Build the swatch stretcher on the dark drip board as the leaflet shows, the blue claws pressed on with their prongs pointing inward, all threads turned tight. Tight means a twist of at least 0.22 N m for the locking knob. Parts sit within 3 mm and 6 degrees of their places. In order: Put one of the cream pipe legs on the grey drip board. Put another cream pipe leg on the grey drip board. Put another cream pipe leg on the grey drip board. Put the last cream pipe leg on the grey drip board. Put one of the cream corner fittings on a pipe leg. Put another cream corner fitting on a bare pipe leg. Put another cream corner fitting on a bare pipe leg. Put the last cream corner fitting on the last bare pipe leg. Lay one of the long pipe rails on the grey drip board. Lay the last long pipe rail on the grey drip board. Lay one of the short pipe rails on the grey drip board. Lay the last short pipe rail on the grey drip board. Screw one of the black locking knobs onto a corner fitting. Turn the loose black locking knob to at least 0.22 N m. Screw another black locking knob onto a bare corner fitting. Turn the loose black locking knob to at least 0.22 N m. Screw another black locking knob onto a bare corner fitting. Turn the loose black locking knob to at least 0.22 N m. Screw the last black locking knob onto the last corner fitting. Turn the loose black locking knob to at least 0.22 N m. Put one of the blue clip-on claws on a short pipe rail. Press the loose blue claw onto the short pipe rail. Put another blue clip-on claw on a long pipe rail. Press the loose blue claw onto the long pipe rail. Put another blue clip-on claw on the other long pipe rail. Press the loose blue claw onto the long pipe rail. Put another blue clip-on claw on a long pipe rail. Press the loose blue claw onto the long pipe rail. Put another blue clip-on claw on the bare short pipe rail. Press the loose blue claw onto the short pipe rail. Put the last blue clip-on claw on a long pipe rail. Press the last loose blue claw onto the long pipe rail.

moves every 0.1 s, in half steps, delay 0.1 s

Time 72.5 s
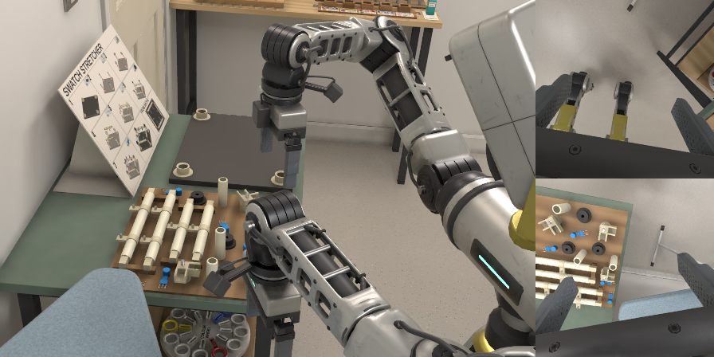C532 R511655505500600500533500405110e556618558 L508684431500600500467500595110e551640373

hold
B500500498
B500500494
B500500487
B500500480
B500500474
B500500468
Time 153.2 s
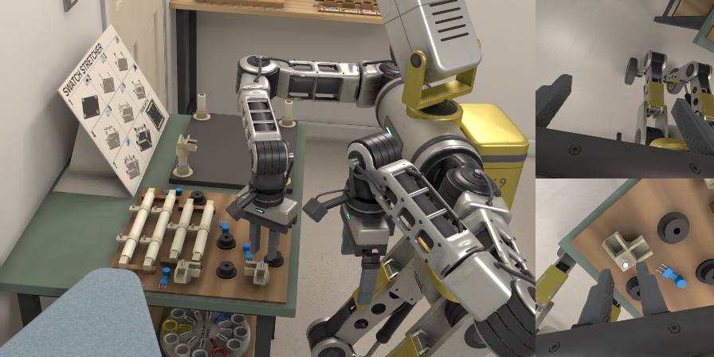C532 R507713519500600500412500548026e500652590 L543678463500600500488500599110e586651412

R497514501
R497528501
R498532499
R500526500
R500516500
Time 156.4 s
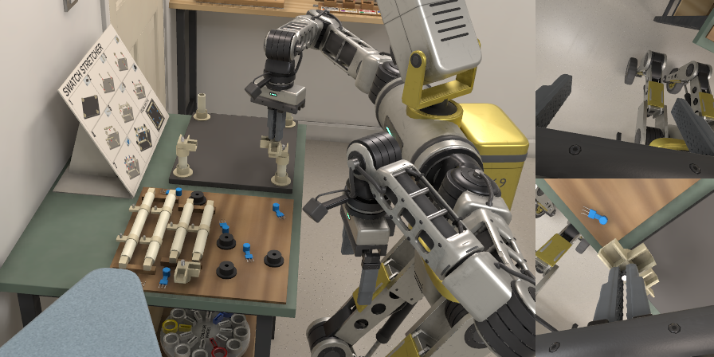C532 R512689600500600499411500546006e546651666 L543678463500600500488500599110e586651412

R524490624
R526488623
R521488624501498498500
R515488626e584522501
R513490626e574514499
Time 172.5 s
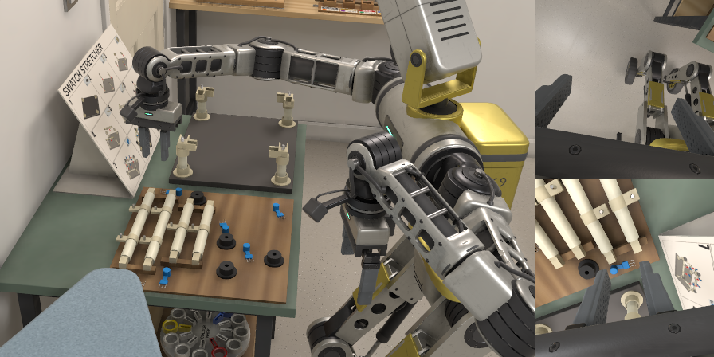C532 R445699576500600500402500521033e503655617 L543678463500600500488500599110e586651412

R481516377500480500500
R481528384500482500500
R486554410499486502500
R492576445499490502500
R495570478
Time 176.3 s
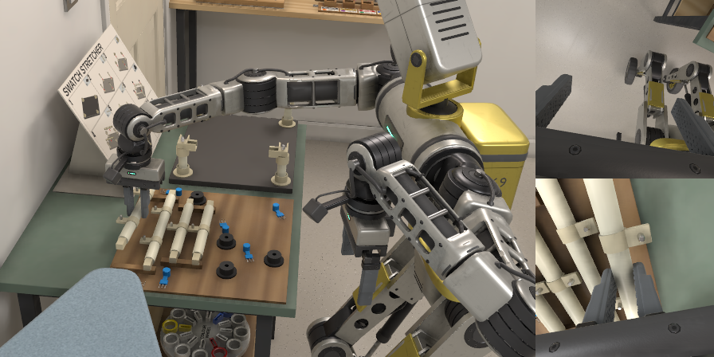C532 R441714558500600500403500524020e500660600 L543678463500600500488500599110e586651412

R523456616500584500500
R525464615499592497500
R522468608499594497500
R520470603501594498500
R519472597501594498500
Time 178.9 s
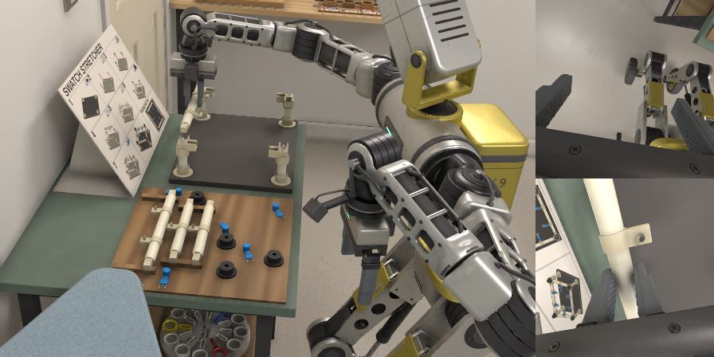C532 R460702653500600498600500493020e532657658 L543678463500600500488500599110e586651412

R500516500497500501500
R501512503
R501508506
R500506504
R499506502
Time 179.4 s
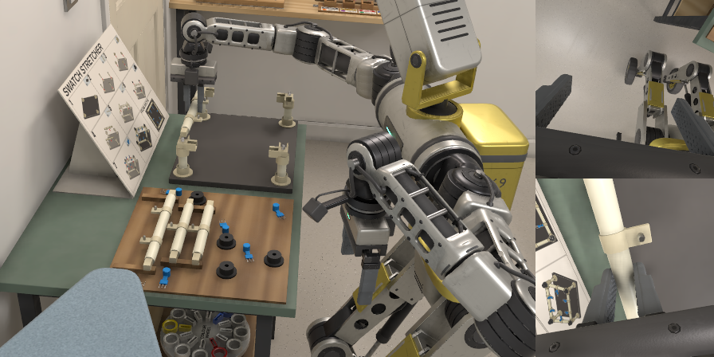C532 R460705654500600497600500493020e532658658 L543678463500600500488500599110e586651412

R500508500503500499500
R501508498504500500500
R501510498504500500500
R500510500504500500500
R500510500503500499500
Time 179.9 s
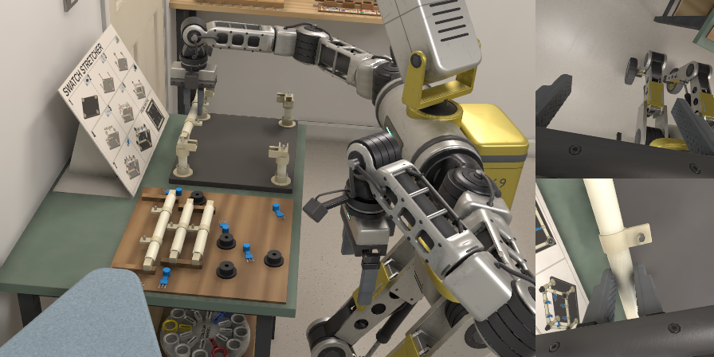C532 R461708654500600500600500493020e532659658 L543678463500600500488500599110e586651412

R500508500
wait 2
R500504500
R500502500501500498513
R500500500
R500500500500500500500
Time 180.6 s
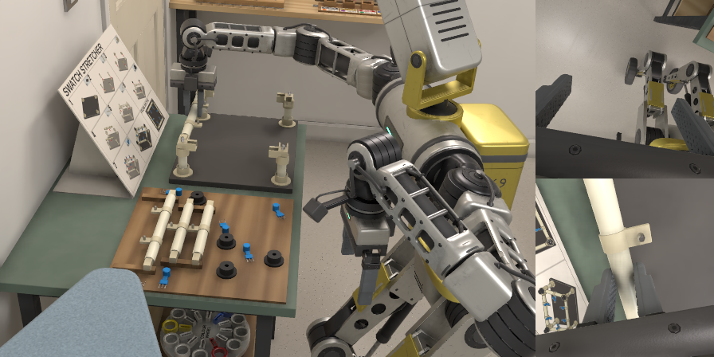C532 R460708654500600501600500493033e532659658 L543678463500600500488500599110e586651412

hold
R502496501
R501478498
R499456490
R496450455
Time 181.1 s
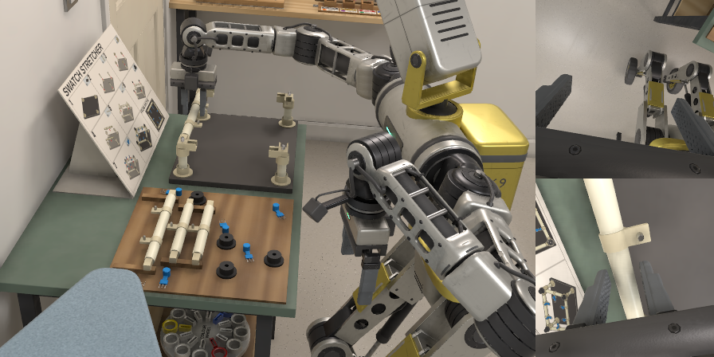C532 R461705653500600501600500493033e532658658 L543678463500600500488500599110e586651412

R492456415
R491476388
R490494380e463496472
R490504378e460496465
R490504378
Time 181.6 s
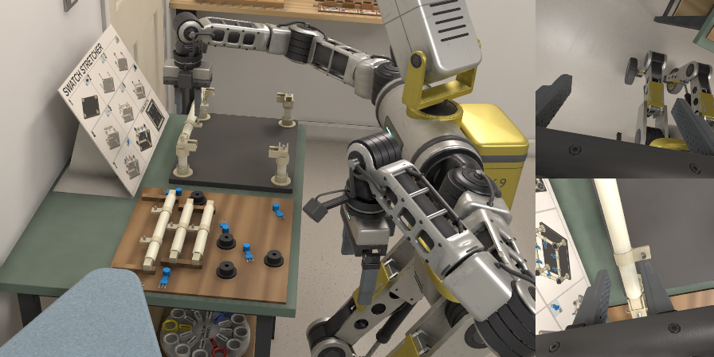C532 R458698628500600501600500493033e524656651 L543678463500600500488500599110e586651412

R491506376
R491506376
R491506376
R490506378
R490506378
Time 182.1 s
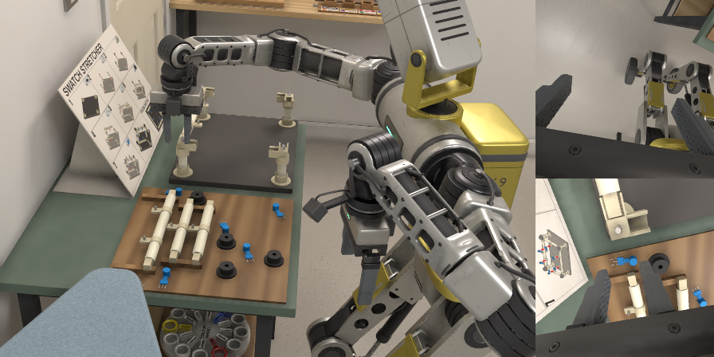C532 R455699592500600501600500493033e511657636 L543678463500600500488500599110e586651412

R490508378
R489516379
R491530388
R493556418
R497574453
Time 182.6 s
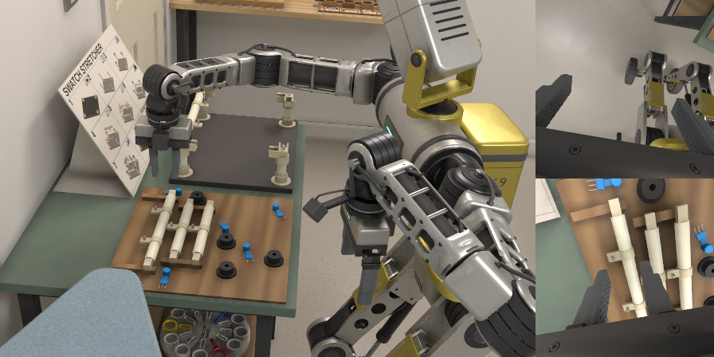C532 R453706562500600501600500493033e502660614 L543678462500600500488500599110e586651412

R497566482
R499544494
R500522500
hold
hold
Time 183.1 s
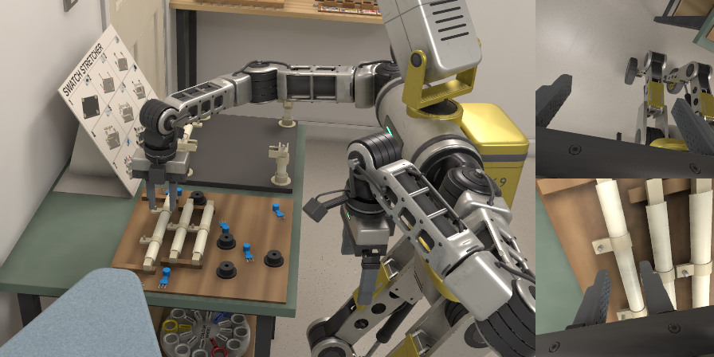C532 R453717560500600501600500493033e502665612 L543678463500600500488500599110e586651412

hold
R500510500
R500522500497500501500
R500534500
R502536501
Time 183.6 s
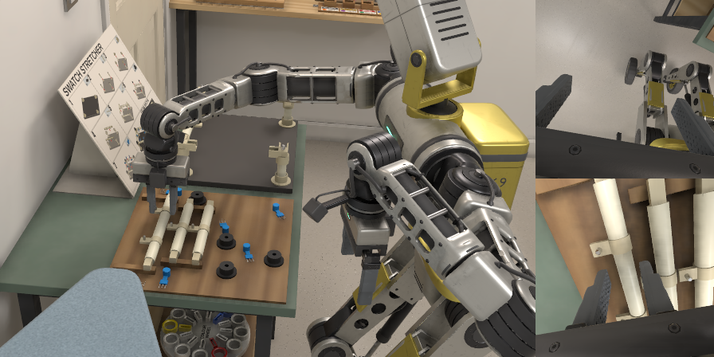C532 R453721560500600500600500493033e502667613 L543678463500600500488500599110e586651412

R500530500
R500520500
R500510500
R500504500
hold
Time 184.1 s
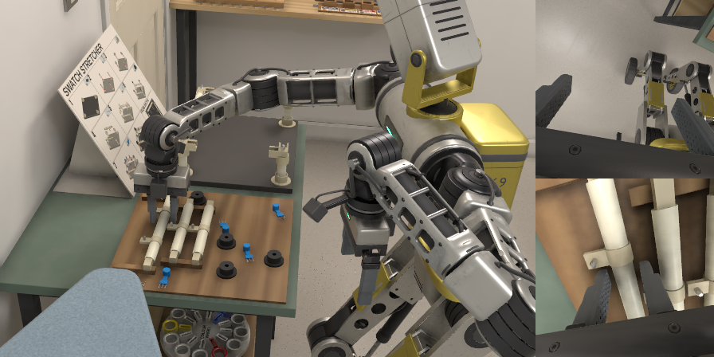C532 R453726560500600500600500493033e503669612 L543678463500600500488500599110e586651412

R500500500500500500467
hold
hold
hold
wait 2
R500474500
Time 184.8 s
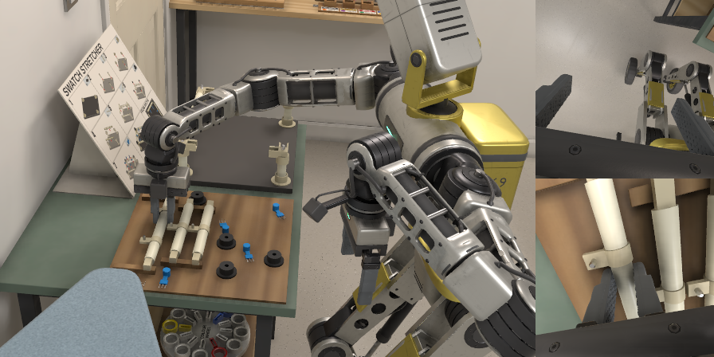C532 R453726560500600500600500493020e503669612 L543678463500600500488500599110e586651412

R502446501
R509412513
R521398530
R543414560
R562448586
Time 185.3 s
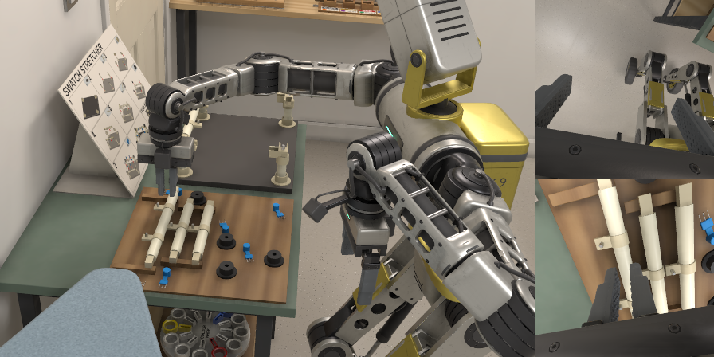C532 R459704569499600500600501493000e504660621 L543678462500600500488500599110e586651412

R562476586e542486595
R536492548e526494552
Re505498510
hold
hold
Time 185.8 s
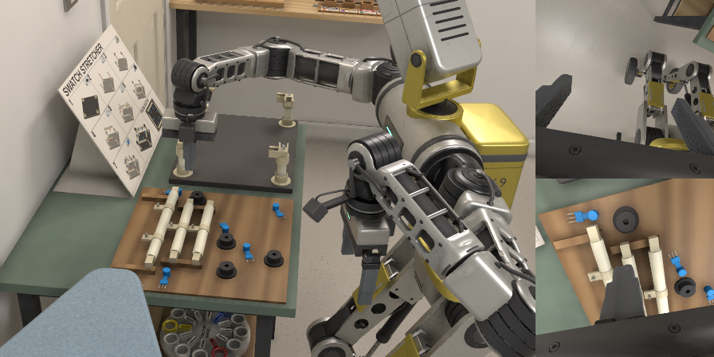C532 R466702577500600500600500493000e510659634 L543678463500600500488500599110e586651412

R500498500
R495486492
R487482480500500500533
R471510453
R457546430500502500500
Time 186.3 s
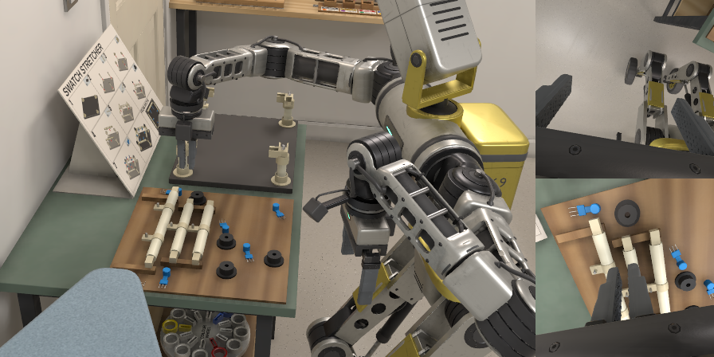C532 R463701573500600500600500493033e507658629 L543678463500600500488500599110e586651412

R454564423
R461564435
R473552460
R486538481500500500500
R496520495
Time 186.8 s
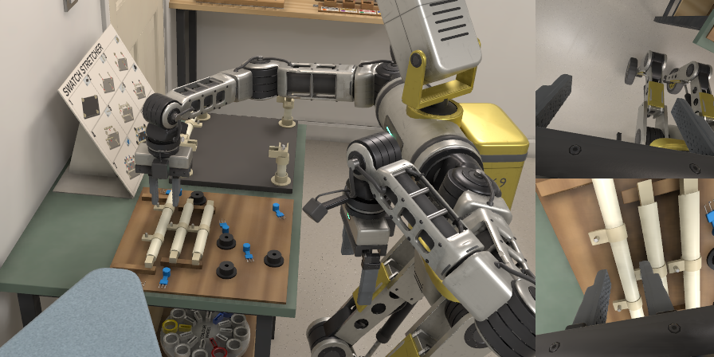C532 R454716559501600500600499492033e502663613 L543678463500600500488500599110e586651412

R501508498
hold
hold
R498512499502502501500
R498524499
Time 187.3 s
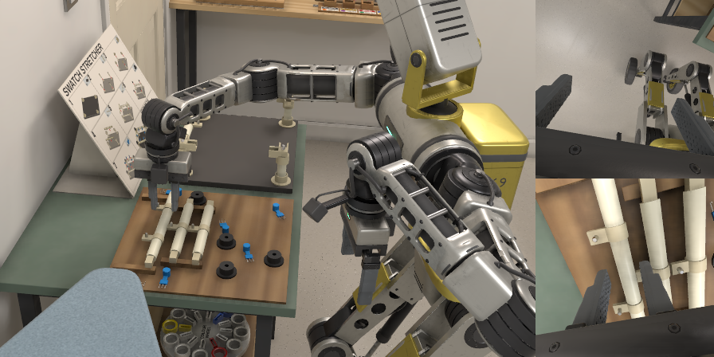C532 R454718558500600501600500492033e502664612 L543678463500600500488500599110e586651412

R498534499
R499536502
R500532500
R500522500
R500510500
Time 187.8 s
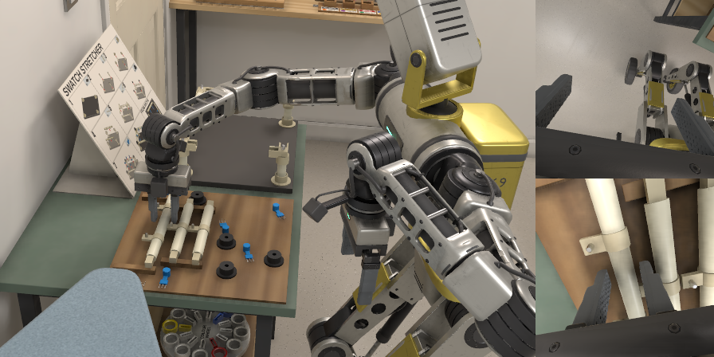C532 R454725559500600501600500491033e502668612 L543678463500600500488500599110e586651412

R500504500
R500502500
R500502500500500500467
hold
hold
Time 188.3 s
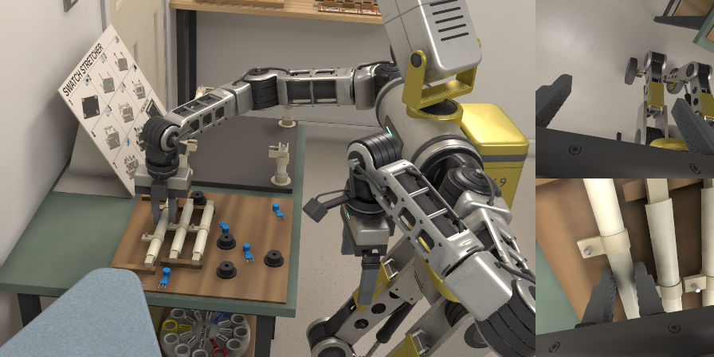C532 R454726559500600501600500491020e502668612 L543678463500600500488500599110e586651412

hold
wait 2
R500476500
R502446501
R510414511
R521398527
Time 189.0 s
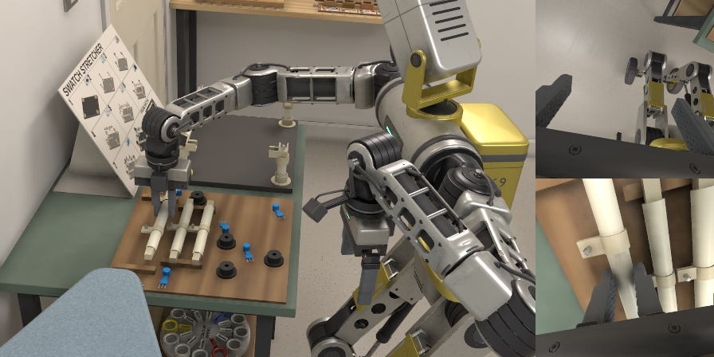C532 R454716559500600501600500491020e502664613 L543678463500600500488500599110e586651412

R540412556
R561442583
R572472600
R574486604
R577492603
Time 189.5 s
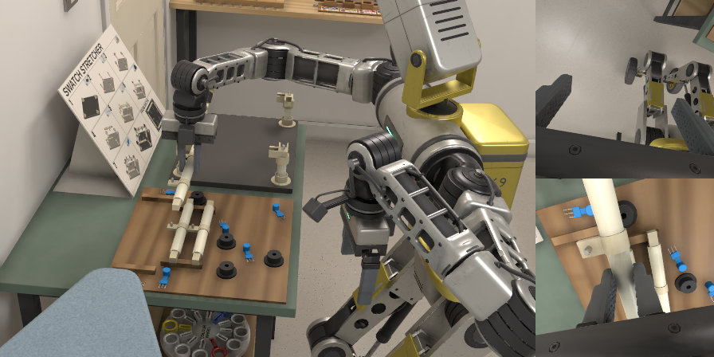C532 R470701581499600500600501491020e512659638 L543678463500600500488500599110e586651412

R579494604498498499500
R578494606
R578494606
R577494603
R577494603
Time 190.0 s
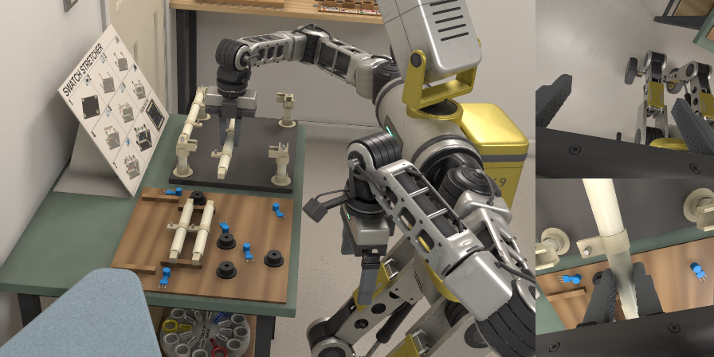C532 R492699611499600500600501492020e538658662 L543678463500600500488500599110e586651412

R576494605
R576494605
R576492605
R575492602e632486515
R571496597500498500500
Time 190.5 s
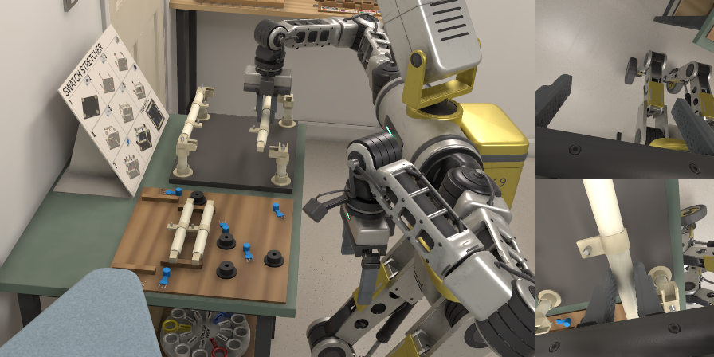C532 R511697636499600499600501492020e573653671 L543678463500600500488500599110e586651412

R563502584
R544512558
R520518532
R506514513
hold
